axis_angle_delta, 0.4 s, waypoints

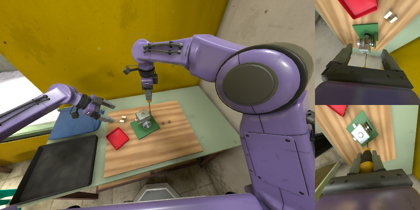R 532 13 274, 0 0 -100, 100 -1 0, 30. L 487 213 199, 10 -64 -76, 99 15 0, 85. Base. Camera 128 -5 639, 67 -5 -74, -7 -100 0

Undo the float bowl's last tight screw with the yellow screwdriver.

right position: 0.1 0.1 -0.1; rotation: 0.00 0.01 1.00 60.2; gripper: 0.0
left position: 0.1 0.0 0.0
